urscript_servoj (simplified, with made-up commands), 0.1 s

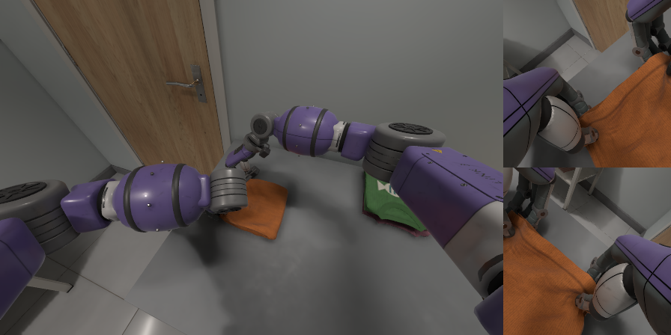R joints 101 29 -87 75 96 -58 -31, 548 -53 819, -15 -11 -98, 30 94 -15, 1, tips 18 42 123, 23 58 125, 4 57 125, -13 52 122. L joints 96 21 -94 113 43 -106 139, 437 20 821, -2 -18 -98, -69 -71 15, 1, tips 17 -41 123, 22 -56 125, 5 -57 125, -13 -52 122. Torso joints 403. Base. Head -11 47. Camera 174 -16 1282, 67 -14 -73, -20 -98 0
right: servoj([1.7549, 0.5141, -1.5149, 1.3120, 1.6754, -1.0147, -0.5367])
right: rq_move(253)
right: set_thumb([0.018, 0.042, 0.123])
right: set_index([0.023, 0.058, 0.125])
right: set_middle([0.004, 0.057, 0.125])
right: set_ring([-0.013, 0.052, 0.122])
left: servoj([1.6803, 0.3709, -1.6355, 1.9808, 0.7568, -1.8485, 2.4269])
left: rq_move(252)
left: set_thumb([0.017, -0.041, 0.123])
left: set_index([0.022, -0.056, 0.125])
left: set_middle([0.005, -0.057, 0.125])
left: set_ring([-0.013, -0.052, 0.122])
set_torso([0.403])
set_base([0.000, 0.000, 0.0000])
set_head([-0.1995, 0.8207])

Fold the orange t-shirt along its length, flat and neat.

right: servoj([1.7591, 0.5361, -1.5043, 1.3457, 1.6760, -1.0098, -0.5288])
right: rq_move(255)
right: set_thumb([0.019, 0.068, 0.109])
right: set_index([0.020, 0.039, 0.117])
right: set_middle([0.004, 0.048, 0.121])
right: set_ring([-0.013, 0.052, 0.121])
left: servoj([1.7106, 0.3575, -1.6460, 1.9883, 0.7873, -1.8700, 2.4422])
left: rq_move(255)
left: set_thumb([0.019, -0.067, 0.110])
left: set_index([0.020, -0.039, 0.118])
left: set_middle([0.004, -0.049, 0.121])
set_torso([0.404])
set_base([0.000, 0.000, -0.0002])
set_head([-0.1970, 0.8206])
